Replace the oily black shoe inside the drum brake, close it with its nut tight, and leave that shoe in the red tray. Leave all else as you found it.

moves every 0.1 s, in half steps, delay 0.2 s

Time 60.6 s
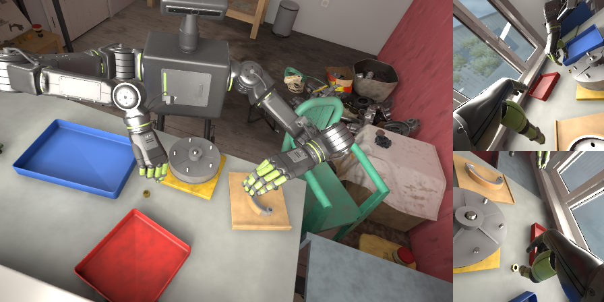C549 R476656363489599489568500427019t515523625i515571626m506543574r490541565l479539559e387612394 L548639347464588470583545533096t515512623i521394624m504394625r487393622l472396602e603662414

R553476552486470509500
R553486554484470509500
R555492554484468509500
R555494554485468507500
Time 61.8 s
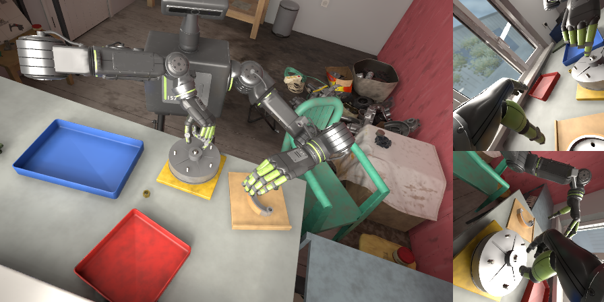C549 R502648386487590459595500470018t515524625i515571626m506543574r490541566l479539559e412595389 L548639347464588470583545533096t515512623i521394624m504394625r487393622l472396602e603661414

Rt500499500i500501500
Rt500491501i501510501m499499509
Rt500482502i503520502m498511532
Rt500471499i506528499m498540547
Rt501476499i507521498m498562539
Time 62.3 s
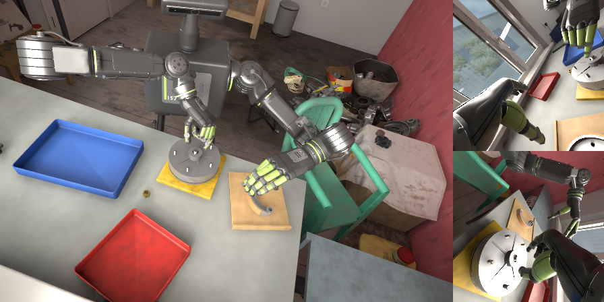C549 R502648386487590459595500470025t515519625i516577627m506542580r490541566l479539559e412595389 L548639347464588470583545533096t515512623i521394624m504394625r487393622l472396602e603662414

Rt501483497i506515496m502551518
Rt500491498m503525503
Ri501503499m502509499
hold
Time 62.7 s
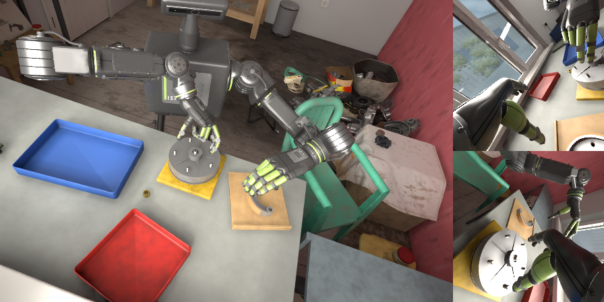C549 R502648386487590459595500470096t516491624i523603625m505601626r490541566l479539559e412595389 L548639347464588470583545533096t515512623i521394624m504394625r487393622l472396602e603662414

hold
R499502503t500506501i500493500m500492500
R498504501t500511501i500488501m500488500
R498508501t500515501i500487500m500488500
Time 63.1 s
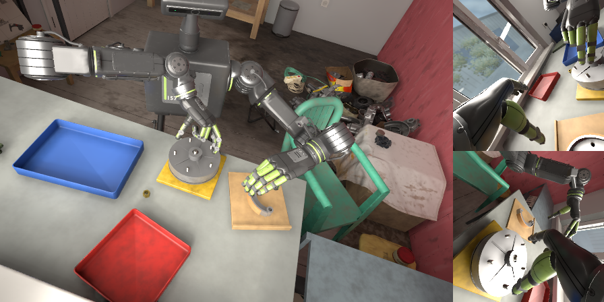C549 R502648386487590459595500470096t515488623i524605625m506606625r490541566l479539559e412595389 L548639347464588470583545533096t515512623i521394624m504394625r487393622l472396602e603662414

R498512501t500512500i500488500m500488500
R499514503t500512500i500489500m500488500
R499516503t500503500i500498500m500497500
R498516501t500509500i500496500m500496500r500500498l500500499
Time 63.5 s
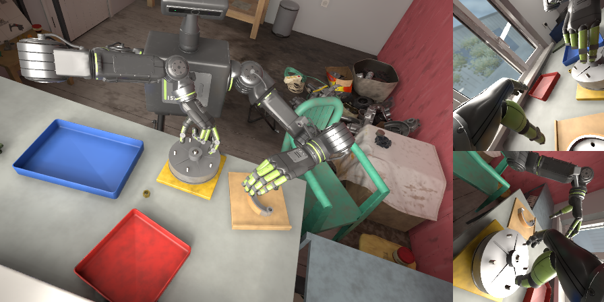C549 R502650386487590459595500470070t515504624i523588625m506590625r490541566l479539559e413596388 L548639347464588470583545533096t515512623i521394624m504394625r487393622l472396602e603662414

R498516501t500502500i500499500m500499500r500499500l500499500
R499514503t500507500i500495500m500495500r500500499l500500499
R499514503t500501500i500499500m500499500r500500501l500500501
R499514503t500507500i500496500m500496500r500500499l501500499
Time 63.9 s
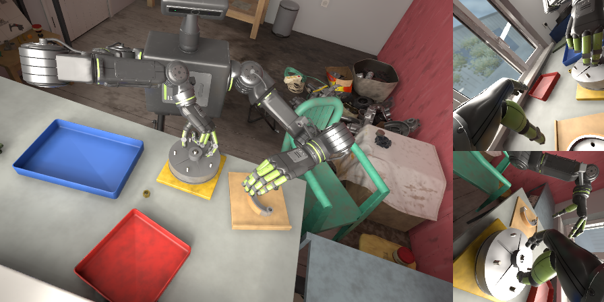C549 R502654386487590459595500470058t515511624i523583625m506585625r490540565l478539559e413598387 L548639347464588470583545533096t515512623i521394624m504394625r487393622l472396602e603662414

R498514501t500498500i500501500m500499500r500500501l501500501
R498510501i500501500
R498506501l500500501
hold
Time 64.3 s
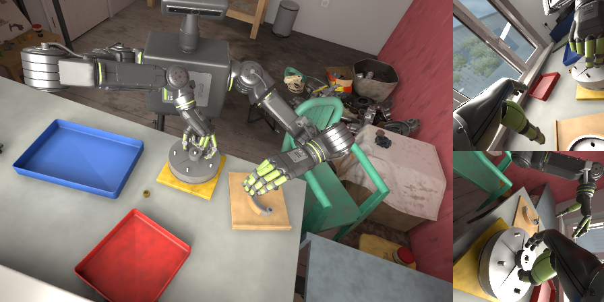C549 R502657386487590459595500470052t515514625i523581625m506582625r490540565l479539559e414600386 L548639347464588470583545533096t515512623i521394624m504394625r487393622l472396602e603662414

hold
R497498503
hold
Rt500505500i500495500m500495500
hold
Rt500505500i500495500m500495500
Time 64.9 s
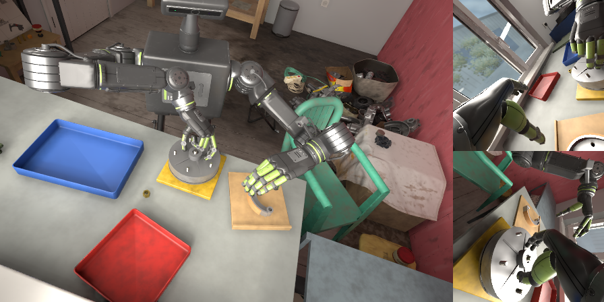C549 R502658386487590459595500470056t515512625i524582625m506582625r490540566l479539560e414600386 L548639347464588470583545533096t515512623i521394624m504394625r487393622l472396602e603662414

Rt500504500i500495500m500495500
Rt500504500i500495500m500495500
Rt500504500i500495500m500495500
Rt500504500i500495500m500495500
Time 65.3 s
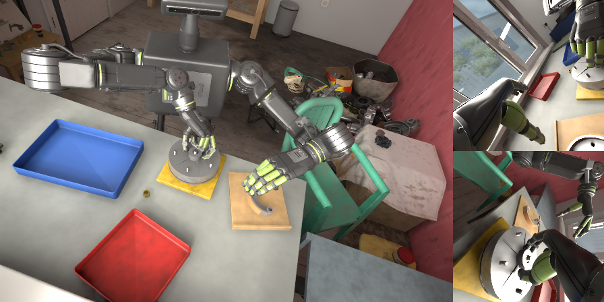C549 R502658386487590459595500470043t515517625i524576625m506575625r490540566l479539560e414600386 L548639347464588470583545533096t515512623i521394624m504394625r487393622l472396602e603662414

Rt500504500i500495500m500495500
Rt500505499i500497499m500498499
Rt501516496i499493498m500493497r500500498l500500498
Rt502526493i499488497m500489496r500500497l501500497
Rt502528492i498486497m500487496
Rt502528491i498485496m500486495r500500497l501501497
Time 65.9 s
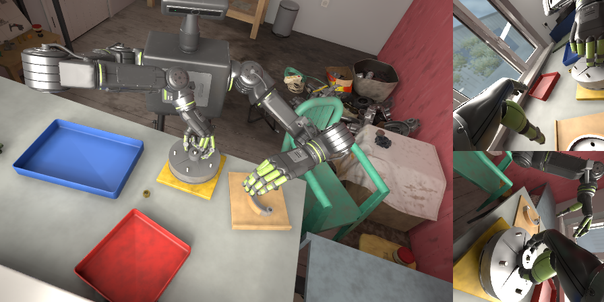C549 R502658386487590459595500470036t515521624i524571625m506571625r490540566l479539559e414600386 L548639347464588470583545533096t515512623i521394624m504394625r487393622l472396602e603662414

R499494503r500500497
R499488503l500500498
R501478502r500500497l500500498
R500468500
